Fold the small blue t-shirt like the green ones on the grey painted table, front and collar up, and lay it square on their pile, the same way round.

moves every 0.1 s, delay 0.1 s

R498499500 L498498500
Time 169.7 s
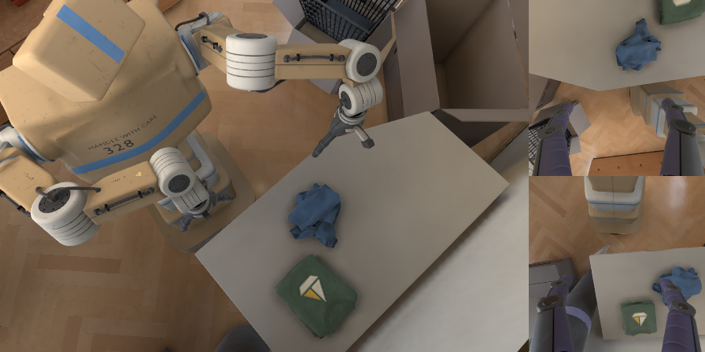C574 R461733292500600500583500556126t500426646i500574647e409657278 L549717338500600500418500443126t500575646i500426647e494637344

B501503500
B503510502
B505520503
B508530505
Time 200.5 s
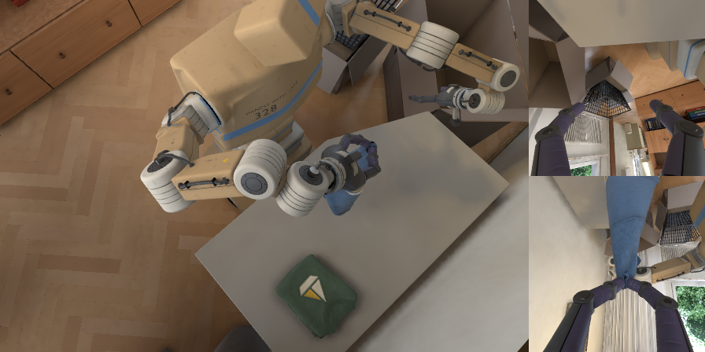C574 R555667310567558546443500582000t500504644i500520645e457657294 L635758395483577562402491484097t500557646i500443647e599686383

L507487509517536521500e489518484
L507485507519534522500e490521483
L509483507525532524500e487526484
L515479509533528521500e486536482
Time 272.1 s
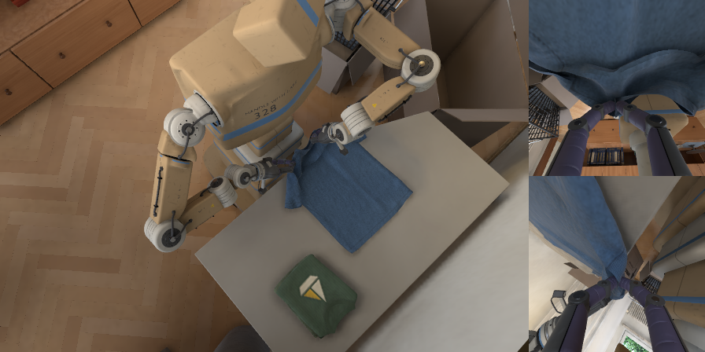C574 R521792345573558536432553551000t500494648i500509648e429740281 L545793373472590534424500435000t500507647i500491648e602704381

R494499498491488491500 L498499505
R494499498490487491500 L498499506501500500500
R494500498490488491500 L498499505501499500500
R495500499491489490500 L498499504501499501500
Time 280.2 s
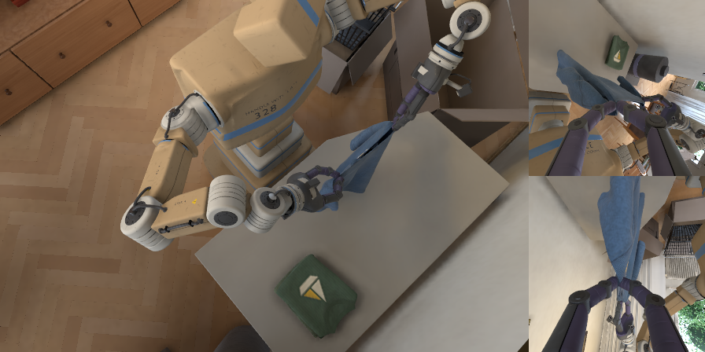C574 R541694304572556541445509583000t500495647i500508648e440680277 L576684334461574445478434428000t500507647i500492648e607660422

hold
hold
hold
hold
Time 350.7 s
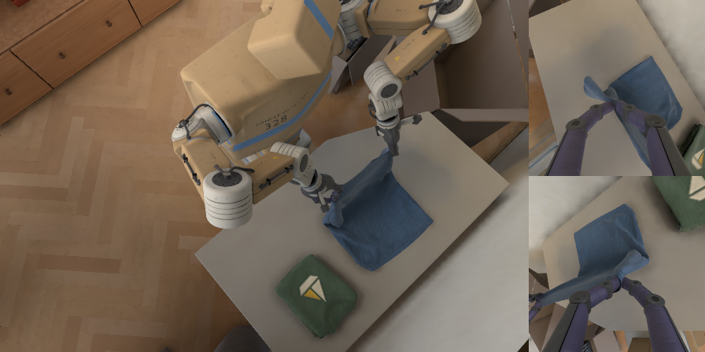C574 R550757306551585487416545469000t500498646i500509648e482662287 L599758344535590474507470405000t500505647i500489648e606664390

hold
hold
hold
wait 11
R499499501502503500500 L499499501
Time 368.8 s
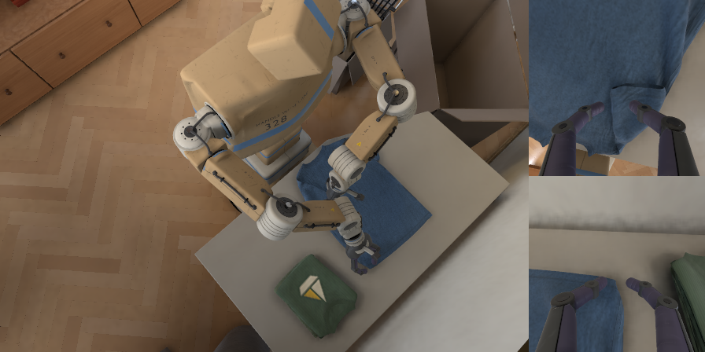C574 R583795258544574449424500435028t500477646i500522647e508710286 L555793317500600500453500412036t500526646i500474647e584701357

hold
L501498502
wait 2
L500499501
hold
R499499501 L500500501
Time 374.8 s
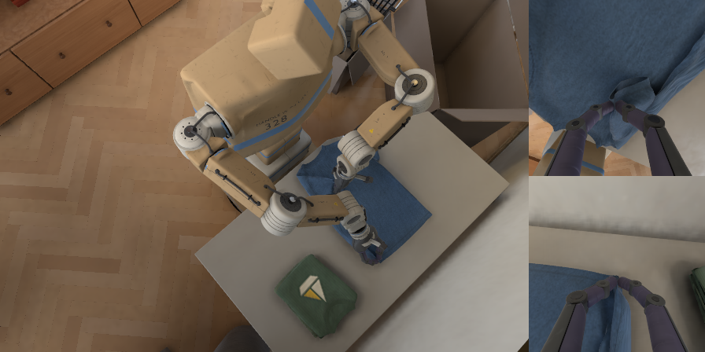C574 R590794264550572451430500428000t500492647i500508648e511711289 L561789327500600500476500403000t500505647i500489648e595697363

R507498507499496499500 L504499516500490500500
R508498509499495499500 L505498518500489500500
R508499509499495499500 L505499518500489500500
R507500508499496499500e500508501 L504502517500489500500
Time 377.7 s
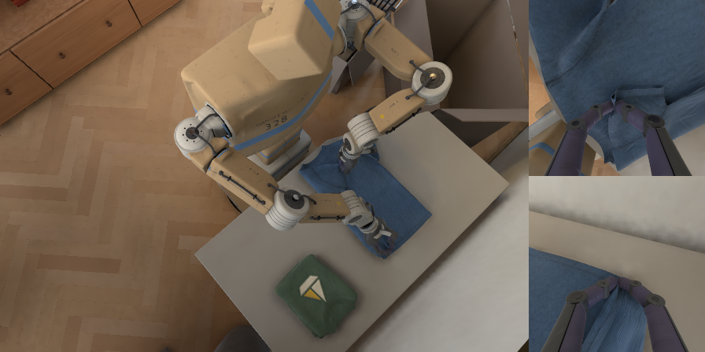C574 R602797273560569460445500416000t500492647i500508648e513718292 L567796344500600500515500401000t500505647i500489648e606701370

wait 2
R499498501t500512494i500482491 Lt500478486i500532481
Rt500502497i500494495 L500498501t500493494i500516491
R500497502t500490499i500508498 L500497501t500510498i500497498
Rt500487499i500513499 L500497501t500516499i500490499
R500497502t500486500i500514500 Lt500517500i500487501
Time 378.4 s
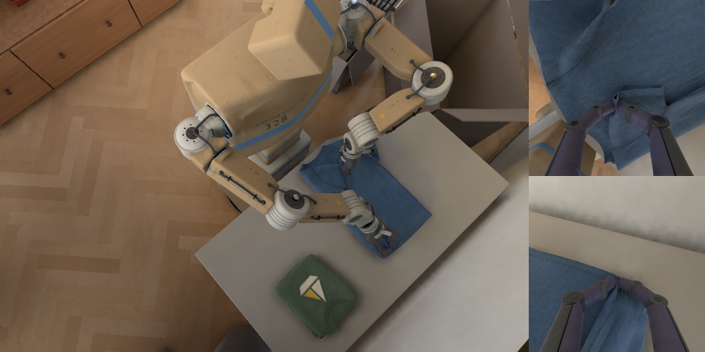C574 R602797273560569460445500416012t500485646i500513646e513718292 L568796345500600500514500401009t500513645i500488645e607701370

R500497502t500493500i500508501 L499498501t500509501i500490502
R500497502t500498500 L499497501i500496501
R500497501 L500497502t500499500
R500497501 Lt500499500
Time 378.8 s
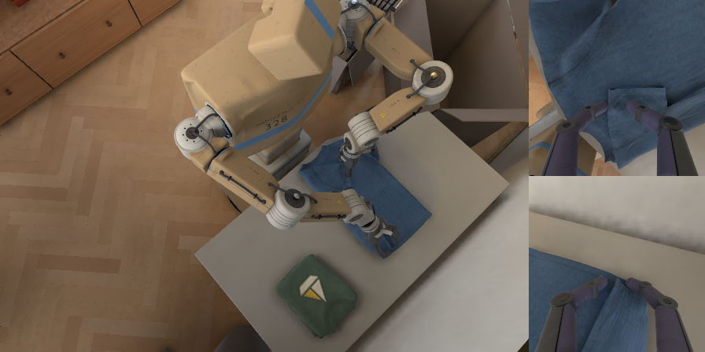C574 R603796273560569460445500416027t500478646i500521647e513718293 L568795345500600500515500401027t500522646i500479647e607701370

R500497502 L500498501
hold
hold
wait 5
R498491502t500499500i500501500 L501491501500501500500t500501500i500499500
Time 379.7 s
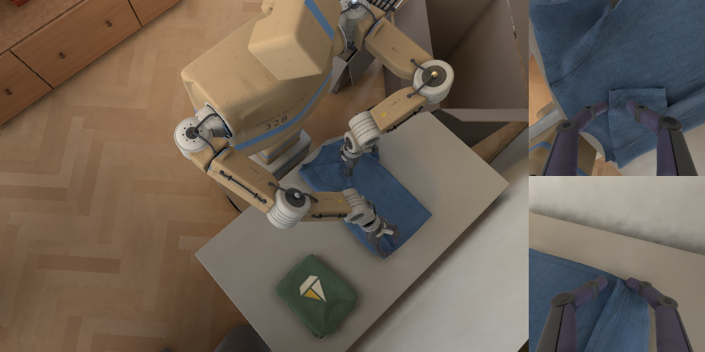C574 R603796274560569460445500416027t500478646i500521647e513718293 L568795345500600500515500401027t500522646i500479647e607701370

R498484503500499501500t500498500i500502500 L503482501500503501500t500502500
R497477504501498501500 L507474501500506501500
R494474506501497502500t500498500i500502500 L511471501500510500500i500499500
R490471508502496503500 L516469500500513500500e504467515
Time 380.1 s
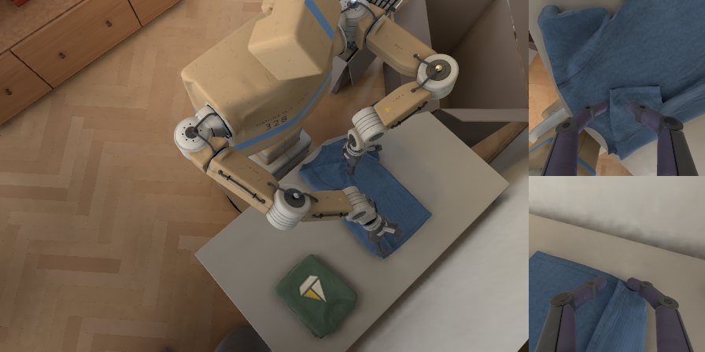C574 R603790275560570462447500415030t500476646i500523647e512711291 L570788345500600500508500400029t500523646i500478647e610694374

R486472510502495504500t500498500i500502500 L519470499500516500500e503466517
R483475511502494504500t500499500 L522474496500517499500
R482479512502494504500 L522479495499516498500
R482483512501492503500 L522485494498516497500
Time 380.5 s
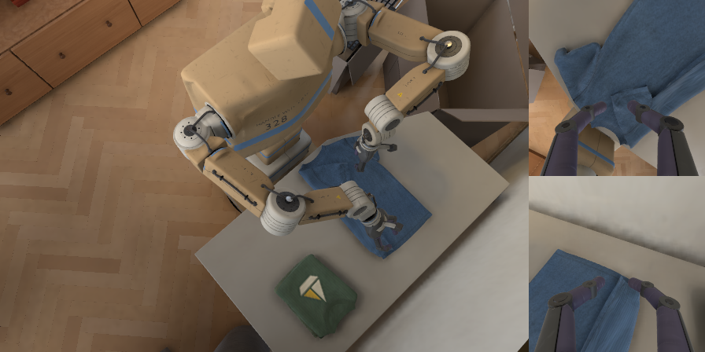C574 R597779279560574469454500411034t500474646i500525647e507701286 L579777344500600499485499401030t500523646i500477647e612682381

R481487512501491503500 L520490493497516495500
R479490513501490503500 L520493491497515494500
R476490514501490503500 L522493489496515494500
R474491515501490502500 L523495487496515495500
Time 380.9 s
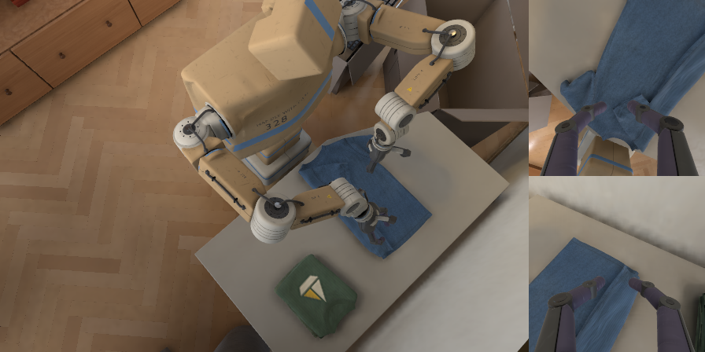C574 R589774285560577477466499406034t500474646i500525647e500695281 L588773340506600494463497407030t500523646i500477647e613680383

R472492515501490502500t500499500i500501500 L524496487496516495500
R476494513501492502500 L520497488497513495500
R482496511501494502500 L516497491497509496500
R490497506 L508498496498504498500
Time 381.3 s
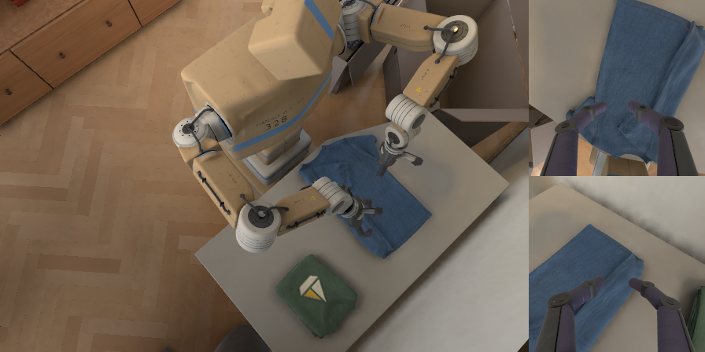C574 R579772291561578486478500403036t500474646i500526647e494692276 L597772334510599488445496416030t500524646i500477647e614679385

hold
hold
R500499501
hold
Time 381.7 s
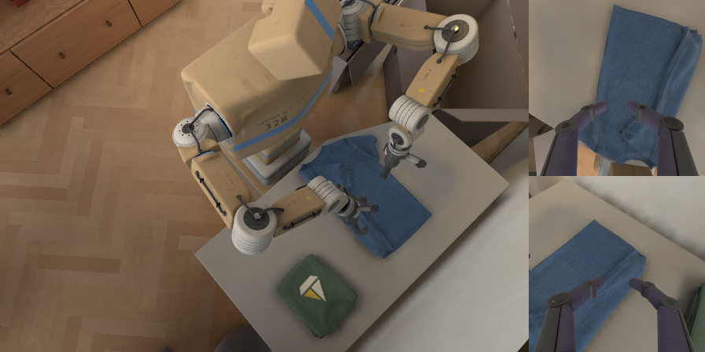C574 R578772292560579487479500402036t500474646i500526647e493691276 L599772333511598487443495418030t500523646i500477647e614679386

hold
hold
R500499501
hold
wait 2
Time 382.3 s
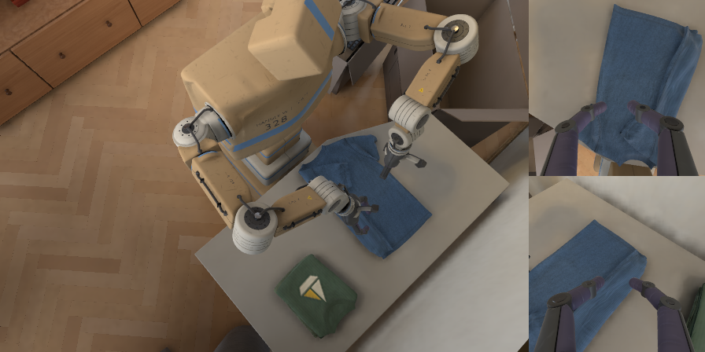C574 R578772292560579487479500402036t500474646i500526647e493692276 L599772333511598487444495418030t500523646i500477647e614679386

B500504500
B500516500
B500531500
B500537500
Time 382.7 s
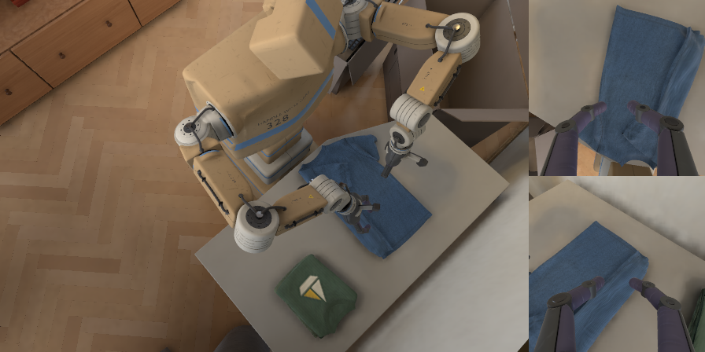C574 R582772296561579487479500402036t500474646i500526647e498692280 L603772337511598487443496418030t500524646i500477647e619679390

B500532500
R498499499500500500500 B500518500
hold
hold
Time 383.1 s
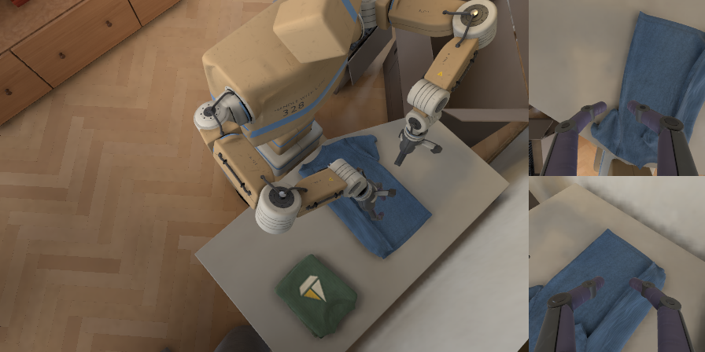C574 R590772302560579487479500402036t500473646i500526647e504692286 L611772343511599486444495418030t500524646i500477647e625679395

hold
R501498503
hold
hold
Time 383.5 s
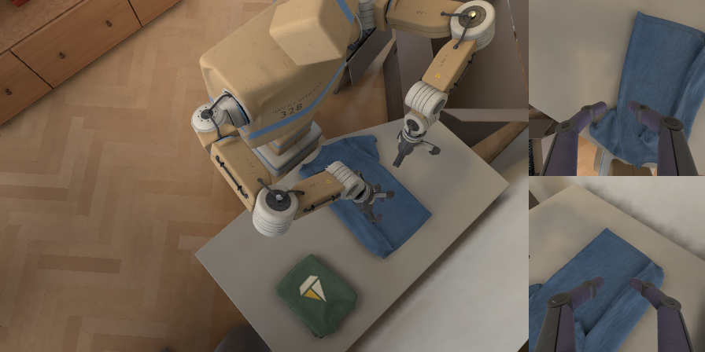C574 R590772302560579487479500402036t500473646i500526647e505692286 L610772343511598487444495418030t500524646i500477647e625679395

hold
R496499508500498500500 L503499496499502498500
R494499518500495499500t500499500i500501499 L508500490497503496500
R493500529500492499500 L512501484496505493500
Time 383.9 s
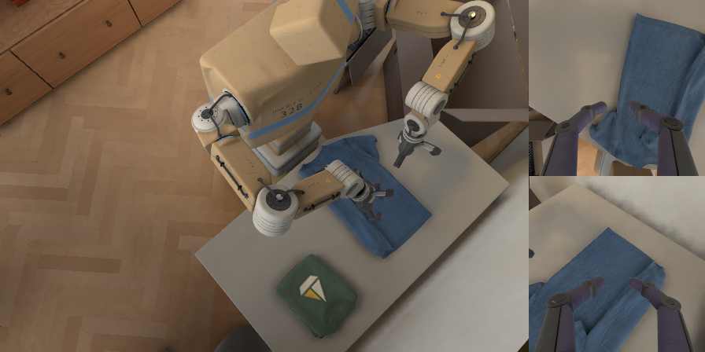C574 R588772305561579489483500402036t500473646i500526647e505691286 L612772341513598485442495419030t500524646i500477647e625680395

R492501536500491499500t500498500i500502500 L515502480495507491500
R492502540500490499500t500499500 L517504478494508491500
R494502541500489499500t500499500 L518506478493508491500t500499500i500501500
R496503542500488499500i500501500 L518507478493508490500
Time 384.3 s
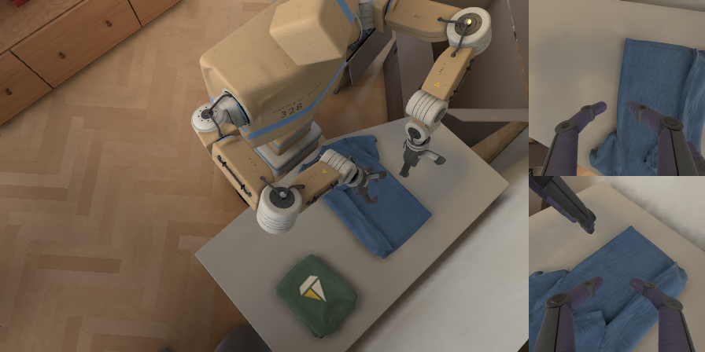C574 R586773321563578498497500400039t500472646i500528647e508692288 L619774331522594475433496426030t500523646i500477647e624682391

R498504542500488499500t500499500i500501500 L518507478493508489500
R499506541500489499500t500499500i500501500 L517508478493508490500
R501507540500489498500t500498500i500501500 L517509479493507490500
R503508540501490498500t500499500i500501500 L516511480493504492500
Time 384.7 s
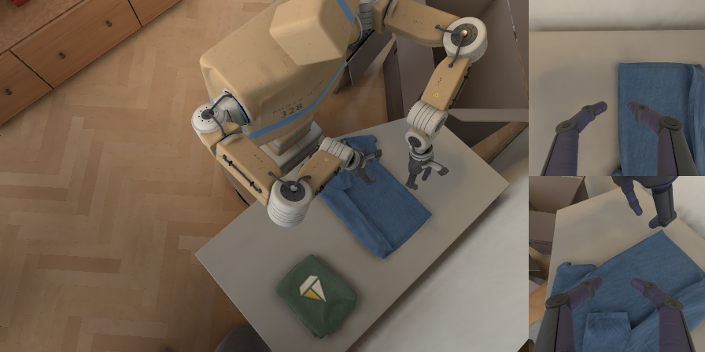C574 R587776339564577508513499401041t500471646i500529647e515695293 L627778321532588464425500434028t500523646i500478647e623687388

R505510539501491497500t500499500i500501500 L515512480494502494500
R507513538501492497500i500501500 L515513482494501495500
R508516536501492497500t500499500i500501500 L514514483494500495500e502525494
R509518536501492497500i500501500e515521517 L513516484495500495500
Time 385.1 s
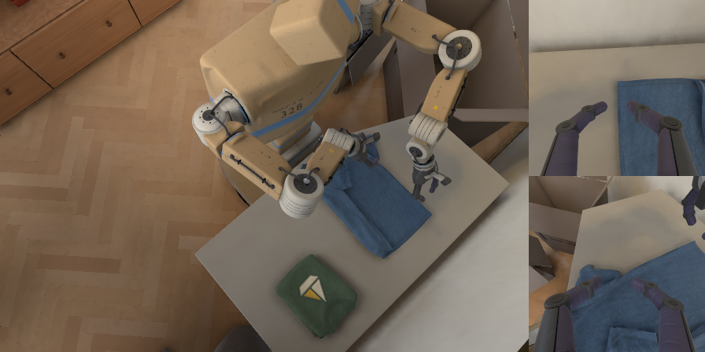C574 R591782355565574517525500403043t500470646i500529647e522703299 L634784313538582456424500435028t500523646i500478647e623694385

R511518533501493497500t500499500i500501500 L512517484495500496500
R512519533501493497500i500501500 L511517484495500496500e500526494
R512520531501494498500 L510518487495500496500e502530498
R511517525501495498500 L509514490496500497500
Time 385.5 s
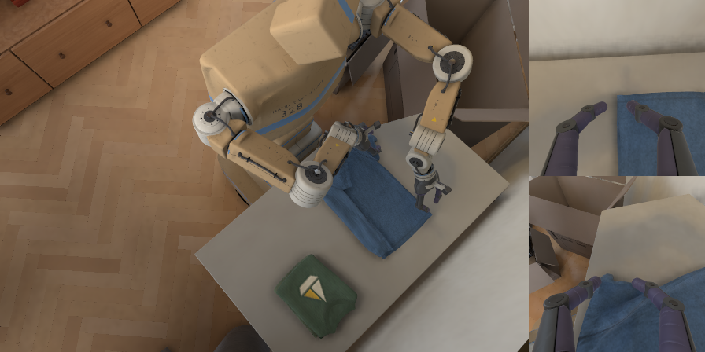C574 R596790368565572524534500406045t500469646i500530647e528711307 L639792306542577451424500435028t500523646i500478647e623705383

R507512518501496498500 L506509493497500498500
R503505509 L502504496498500498500
hold
hold
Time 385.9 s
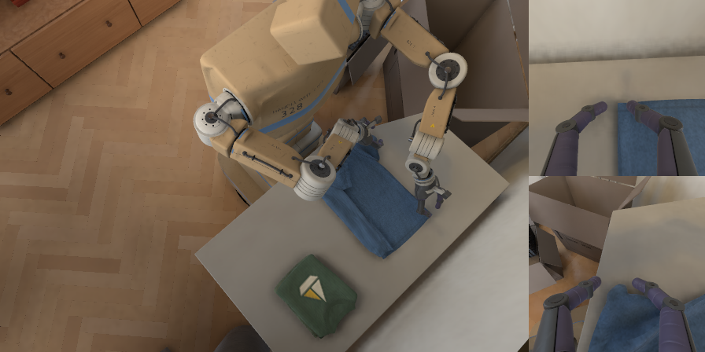C574 R599794373566570527538500407045t500469646i500530647e530715311 L641795304544574449424500435028t500523646i500478647e622708382

hold
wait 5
R497500499 L497500500
R496503498 L496503499
R496506498500499500500 L494506498
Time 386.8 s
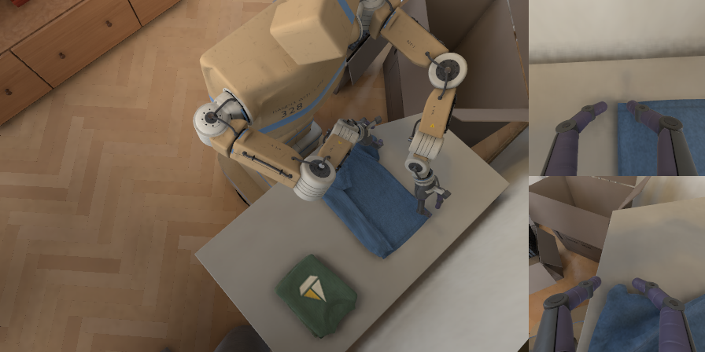C574 R598794373566570527538500407045t500469646i500530647e530716310 L640795304543574449424500435028t500523646i500478647e622709382

R495508498 L493507498
R496510498 L494508499
R497510499 L497509500e499513500
R499509499 L499507500e500513501
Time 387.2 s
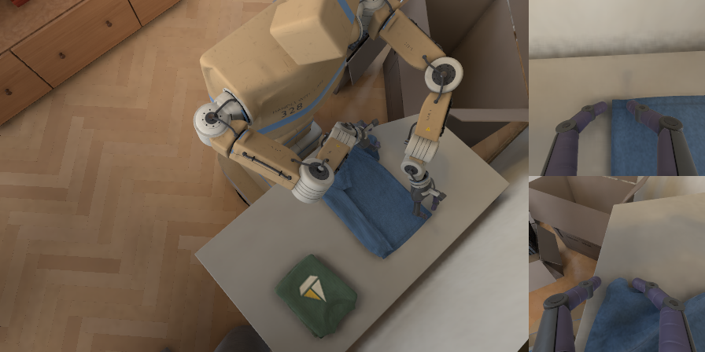C574 R597798372565571527538500408045t500469646i500530647e529719310 L638799303543574449424500435028t500523646i500478647e620713381

R499506500 L499505501e500511501
R499502500 Le499506499
hold
hold
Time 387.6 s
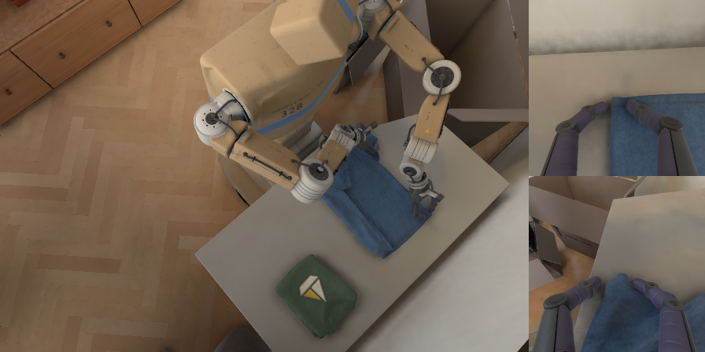C574 R597801372565571527539500408045t500469646i500530647e529720310 L638801303544574449424500435028t500522646i500478647e621715382

hold
Rt500505500i500495500 L498499500t500495500i500506499
L497499499i500506500
Rt500505500i500495500 L497499499501500500500t500495500
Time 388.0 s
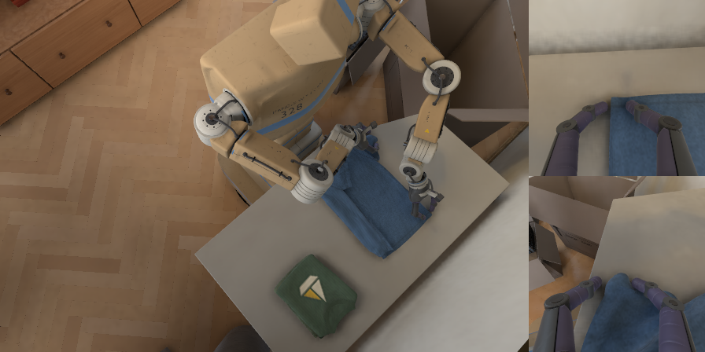C574 R597801372565571527538500408038t500472646i500527647e529720310 L638801302543574449424500435021t500519646i500482647e621715381

Rt500505500i500495500 L497499499t500495500i500505500
Rt500505500i500495500 Lt500495500i500506500
Rt500505500i500495500 L497500499500500500500t500495500i500506500
Rt500505500i500495500 L497500499t500495500i500505500
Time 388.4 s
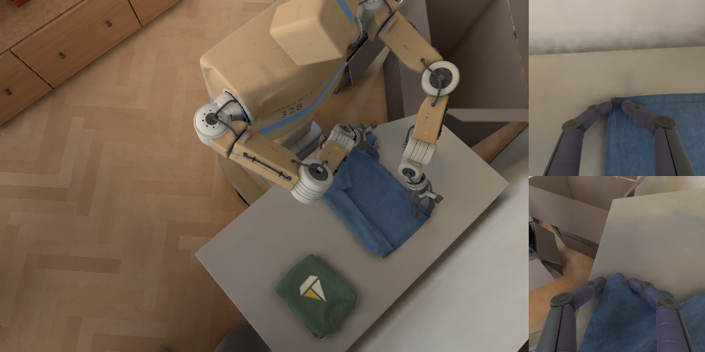C574 R597801372565571527538500408029t500478646i500523647e529720310 L637801302543574449424500435011t500514646i500487647e620715381

Rt500505500i500495500 L497499499t500495500i500506500
Rt500505500i500495500 L498499499t500495500i500506500
Rt500505500i500495500 L498500499t500495500i500506500
Rt500505500i500495500 Lt500495500i500507499
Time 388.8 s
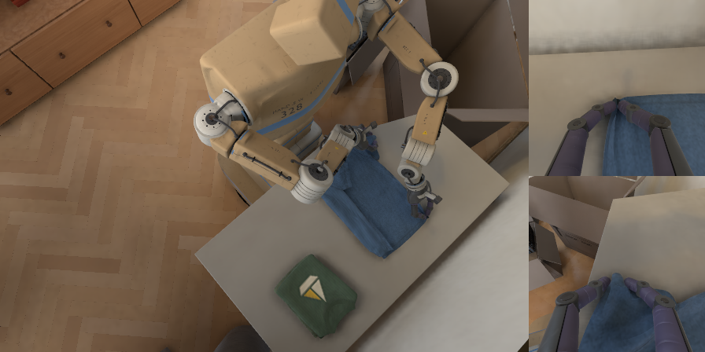C574 R597801372565571527538500408017t500484646i500517647e529720310 L637801301543574449424500435001t500509646i500492648e619715380

Rt500505500i500495500 L498500500t500494500i500508499
Rt500505500i500494500 Lt500494497i500510495
Rt500505500i500494500 Lt500485492i500524487
Rt500505500i500494500 Lt500476486i500535478
